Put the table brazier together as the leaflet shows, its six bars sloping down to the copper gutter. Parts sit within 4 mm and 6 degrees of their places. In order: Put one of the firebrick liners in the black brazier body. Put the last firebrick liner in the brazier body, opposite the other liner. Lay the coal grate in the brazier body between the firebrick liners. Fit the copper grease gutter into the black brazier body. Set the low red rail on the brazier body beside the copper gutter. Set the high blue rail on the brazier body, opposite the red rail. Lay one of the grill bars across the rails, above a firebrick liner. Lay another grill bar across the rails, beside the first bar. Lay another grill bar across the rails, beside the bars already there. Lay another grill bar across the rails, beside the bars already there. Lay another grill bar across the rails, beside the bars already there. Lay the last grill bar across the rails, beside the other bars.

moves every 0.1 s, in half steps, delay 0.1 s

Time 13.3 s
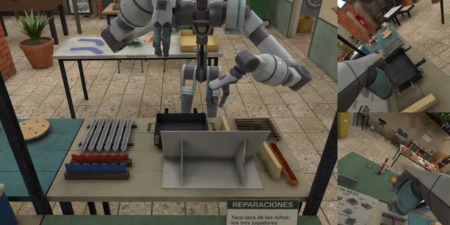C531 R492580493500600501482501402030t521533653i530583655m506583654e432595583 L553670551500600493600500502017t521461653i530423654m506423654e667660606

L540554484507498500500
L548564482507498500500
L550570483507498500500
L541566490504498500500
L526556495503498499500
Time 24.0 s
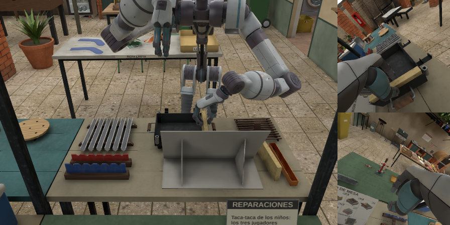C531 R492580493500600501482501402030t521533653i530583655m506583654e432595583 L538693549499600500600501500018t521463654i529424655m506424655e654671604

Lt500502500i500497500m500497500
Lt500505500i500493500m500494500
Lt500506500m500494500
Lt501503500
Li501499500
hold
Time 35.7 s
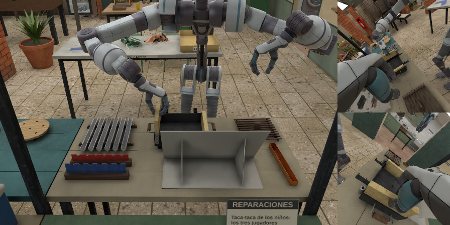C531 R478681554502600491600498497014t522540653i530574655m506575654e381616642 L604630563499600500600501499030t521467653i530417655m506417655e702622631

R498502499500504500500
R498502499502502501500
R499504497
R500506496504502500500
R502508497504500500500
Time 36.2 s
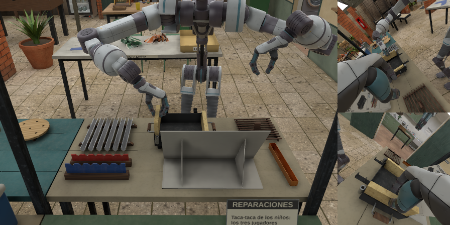C531 R478683554502600493600498495014t521540653i530574655m506576654e382617642 L604630563499600500600501499030t521467653i530417655m506417655e702622631

R501508498504498500500
R501508498
R501506498503500499500
R501508498504500500500
R501508498504500500500
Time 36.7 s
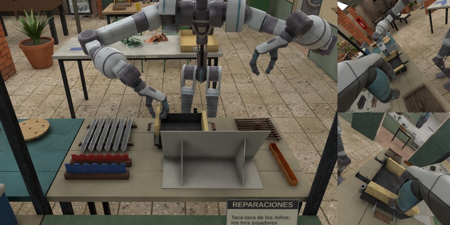C531 R478686553502600496600498496014t521540653i530574655m506576654e383618640 L604630563499600500600501499030t521467653i530417655m506417655e702622631

R501508498
R499508497502500501500
R498508499e503500495
R500508500t507533486m500488494e502498497
R500508500e501500498
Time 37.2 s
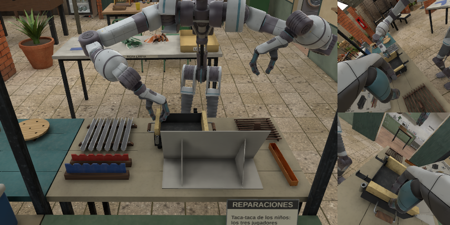C531 R478689553502600498600498496014t522540653i530574655m506575654e384619638 L604630563499600500600501499030t521467653i530417655m506417655e702622631

R500508500e501502498
R500508500e500504500
R500506500e500502500
R499508502e500502500
R499506502e502502501
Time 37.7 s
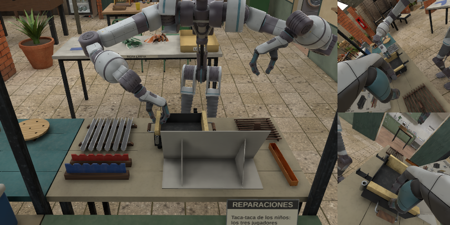C531 R478692553502600498600498496014t522540653i530574655m506575654e384620638 L604630563499600500600501499030t521467653i530417655m506417655e702622631

Re502502501
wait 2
R500498500
R500502500t505529490i499479492m501490496 Lt500499500i500502500m500502500
Rt502512496i499491497m500496498 Lt500498500
R499502502501500498500t500499500i499500500m499500500 Lt501490497i500507498m500504498
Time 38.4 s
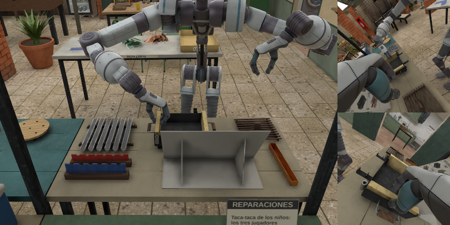C531 R478693553502600498600498496014t522540653i531574655m506575654e384621638 L604630563499600500600501499028t522467653i530418655m506418655e702622631

Ri500501500m500501500 Lt500498500i500502500m500502500
Lt500494499i500504499m500503499
Rt501500500i501501500m500501500 Lt501488497i499508498m500505499
Rt501498500i500502500m500502500 Lt499502501i500498501m500499500
R498500499t500494499i500506499m500506499 Lm500498501
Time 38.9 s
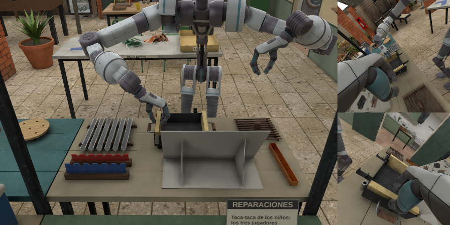C531 R478693553503600499600497496019t522538653i531577656m505578655e384621638 L604630563499600500600501499009t522455651i529427653m506423653e702622631

Rt500494500i499509499m500509500
Ri499506499m500505500
Ri500502500m500501500
R500484500i500499500m500498500 L501504503
R500466500499502502500t500501500 L501512505
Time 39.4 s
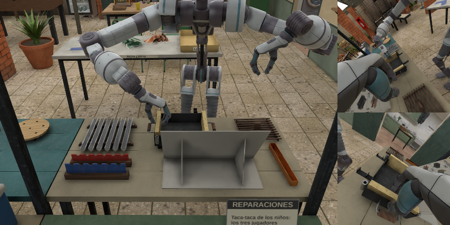C531 R478693553503600499600497496032t522532653i530584654m506585654e384621638 L604630563499600500600501499022t521463653i530420655m506420655e702622631

R490456494499508502500 L504532509500508500500
R476458485500516500500 L505554510500516500500
R452464471501528498500e483472520 L503574511500530500500
R431466456503538499500 L501582510501544498500
R411472442502548501500 L502584508501554498500
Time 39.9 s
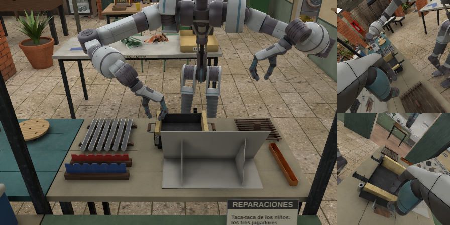C531 R471682549502600498598498481030t522533653i530584654m506583654e381615642 L605643566499600500599501484022t521463653i530420655m506420655e700630633

R403482436500556500500 L503580507500558500500
R400498437500562500500 L502578508500560500500
R404510439499564502500 L502574508499560497500e470534465
R408526439499562502500 L503572507499560497500e483500462
R414538438499562502500 L504572505501560498500e493474461
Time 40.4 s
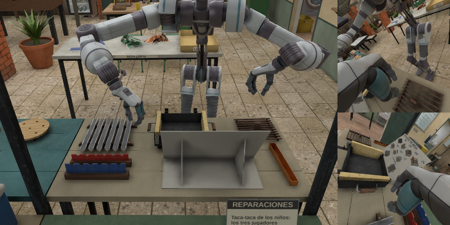C531 R447681532501600500575499434030t522533653i530584654m506583654e378612648 L606664568499600500577501436022t521463653i530420655m506420655e694638625

R421544433500562500500 L505574503501560498500e494470459
R424536425497564501500 L506574501499558497500e490476459
R422532420499562502500 L508572498498554499500e486484461
R421524414499560502500 L510566492500550500500e483488462
R428518419499550502500 L513560482500546500500e483488462
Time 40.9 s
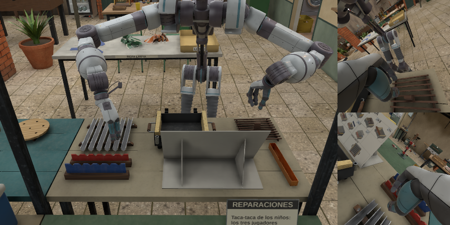C531 R425690513501600501528500404030t522533653i530584654m506583654e381614642 L608683568500600500534500406022t521463653i530420655m506420655e691633615

R440520429498540503500 L515554476498540499500e483486462
R458522449498530503500 L510548480498532499500e485488467
R475524468498520503500 L505542489498524499500e486498477
R488520486 L501528498500514500500
R498510496499502502500 L499510502500506500500
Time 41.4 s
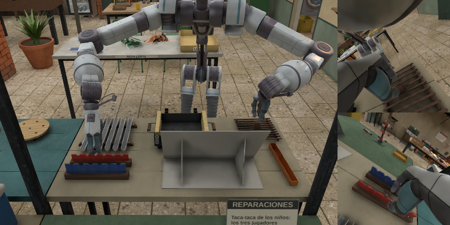C531 R413695499500600500499500400030t522533653i530584654m506583654e386617634 L610697564500600500505500400022t521463653i530420655m506420655e688632608

L500500500
hold
R500502500
hold
hold
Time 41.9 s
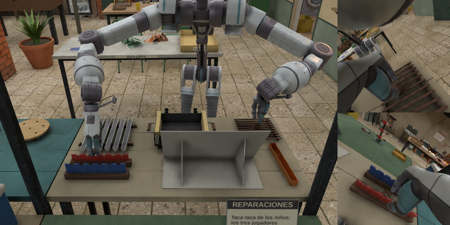C531 R413696499500600500499500400030t522533653i530584654m506583654e386617634 L610697564500600500503500400022t521463653i530420655m506420655e688632608

hold
R500500500
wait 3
Le503478490
Le507464485
Le505460484
L500498500500500500500e504464486
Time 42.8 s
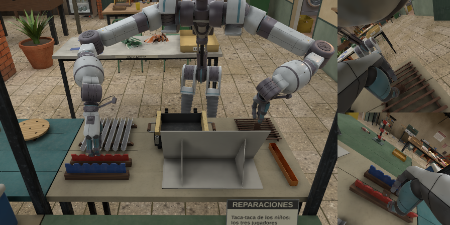C531 R413696499500600500499500400030t522533653i530584654m506583654e385618634 L610697564500600500504500400022t521463653i530420655m506420655e689626606

Le503464488
R500502500 Le503466488
L500500500500500500500e501466487
Le501466487
Le500466488
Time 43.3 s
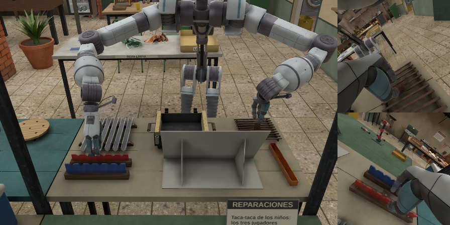C531 R413696499500600500499500400030t522533653i530584654m506583654e386617634 L610698564500600500504500400022t521463653i530420655m506420655e689617603

Le500468488
Le498468487
L502500501e498468487
Le497464486
Le495466485
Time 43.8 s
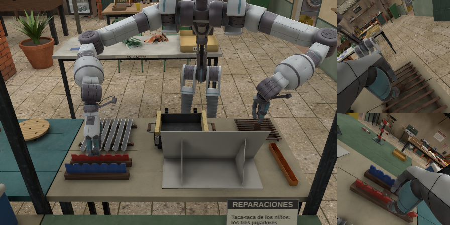C531 R413696499500600500499500400030t522533653i530584654m506583654e386617633 L610697564500600500504500400022t521463653i530420655m506420655e689608599

Le496470488
Le494472487
Le494468487
Le492468486
Le492466486
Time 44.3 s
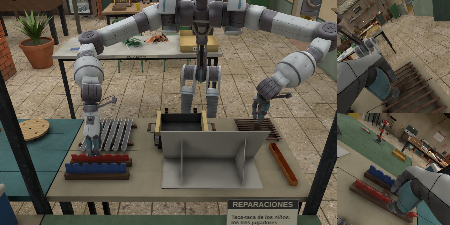C531 R413696499500600500499500400030t522533653i530584654m506583654e386617634 L610697564500600500504500400022t521463653i530420655m506420655e688600596

Le490466485
Le489464484
L501498498e489466487
Le488466486
Le486464484
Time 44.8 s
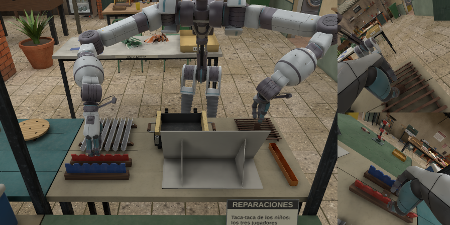C531 R413696499500600500499500400030t522533653i530584654m506583654e386617634 L610697564500600500504500400022t521463653i530420655m506420655e685591592

L502500501e484462483
Le488474488
hold
hold
hold
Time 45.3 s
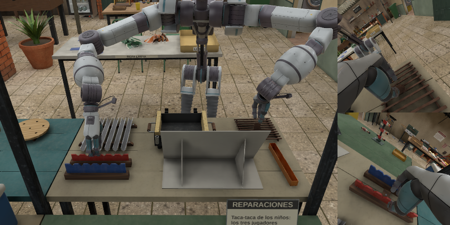C531 R413696499500600500499500400030t522533653i530584654m506583654e386617634 L610697564500600500504500400022t521463653i530420655m506420655e683585590

L500514500e502518501
L499526502e502532501
L499536502e506544506
L499534502500498500500e504540505
L501530503e498526499
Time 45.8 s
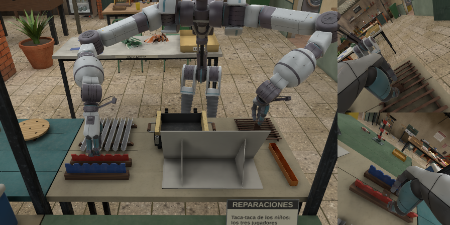C531 R413696499500600500499500400030t522533653i530584654m506583654e386617634 L610703564500600500504500400022t521463653i530420655m506420655e684593591

L499522502e498516499
L500510500e498506499
L500504500
hold
hold
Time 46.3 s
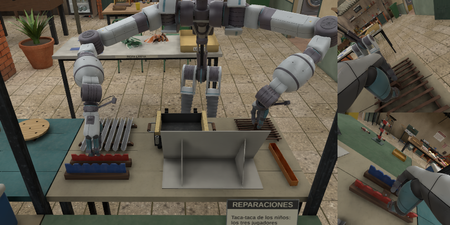C531 R413696499500600500499500400030t522533653i530584654m506583654e386618634 L610707564500600500505500400022t521463653i530420655m506420655e683595590

Lt500497500i500503500m500502500
Lt500494500i500507500m500505500
Lt500494500m500505500
Lt500494500i500507500m500505500
Lt500495500i500507500m500505500
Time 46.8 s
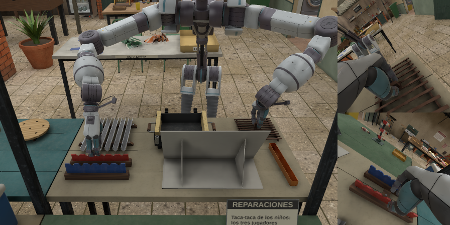C531 R413696499500600500499500400030t522533653i530584654m506583654e386617634 L610707564500600500505500400012t521458653i530426655m506425655e683595590

Lt500498500i500502499m500505500
Lt501493498i500507498m500502499
L501502498t502480493i499515494m500505497
Lt504468487i499523491m500509495
Lt504466485i499525489m500511494
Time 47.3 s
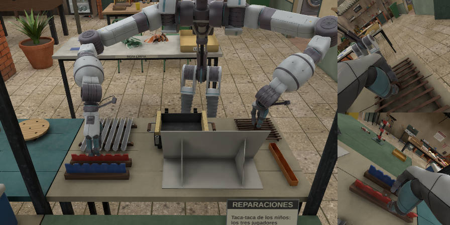C531 R413696499500600500499500400030t522533653i530584654m506583654e386617634 L610707564500600500505500400006t521455653i530429655m506428655e683595590

L500498500t504466485i498526489m501512495
L498486499
L494468499i490520491m501512495
L479450496t508469486i492511495m501519491
L461432495t508473488i494508496m501524488
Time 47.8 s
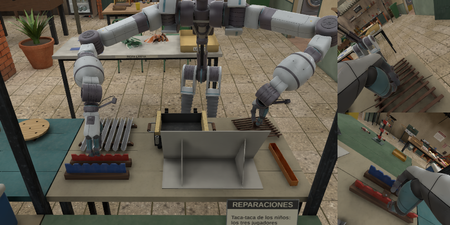C531 R413696499500600500499500400030t522533653i530584654m506583654e386617633 L609702564500600500505500400000t518447651i532441652m505423657e684594591

L435424491e474474473
L417420487t510475489i498515493m503521490e461470460
L402422487500502500500t508472487m504519491e448470450
L394424489497502501500i499516492e442470446
L389426491497502501500e432470442
